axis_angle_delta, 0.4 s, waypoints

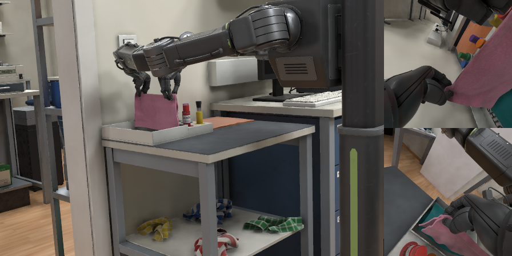R 549 101 942, 0 -1 -100, -1 100 -1, 0, tips 14 38 102, 20 49 104, 6 49 104, -8 36 47, -18 35 43. L 720 102 946, 45 -9 -89, -13 98 -16, 0, tips 13 -38 102, 20 -49 105, 5 -47 104, -9 -36 47, -18 -35 43. Base. Camera -671 1260 1095, 69 -71 -15, -72 -69 -5

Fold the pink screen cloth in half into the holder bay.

right position: 0.0 0.0 -0.3; rotation: 0.04 -0.25 -0.97 0.6; thumb: 0.5 3.2 -2.3; index: -0.3 -1.9 -0.9; middle: -0.2 -2.0 -1.1; ring: 0.0 -0.1 0.1; little: 0.1 -0.1 0.0
left position: 0.0 0.0 -0.2; rotation: -0.74 -0.61 0.29 0.2; thumb: 0.6 -3.3 -2.4; index: -0.4 2.1 -1.1; middle: -0.1 1.9 -1.1; ring: 0.0 0.1 0.1; little: 0.1 0.1 0.1
base: 0.1 0.1 0.0
